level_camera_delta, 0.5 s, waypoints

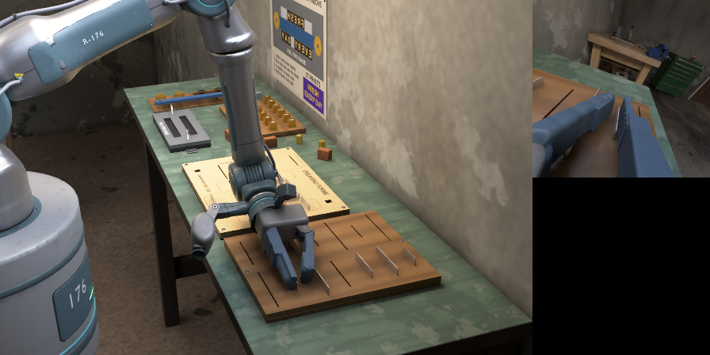R 23 632 982, 27 29 -92, -95 -6 -30, 12. Base. Camera 651, -1 42 91, 100 3 0

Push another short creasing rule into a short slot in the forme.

R502501501500500501488
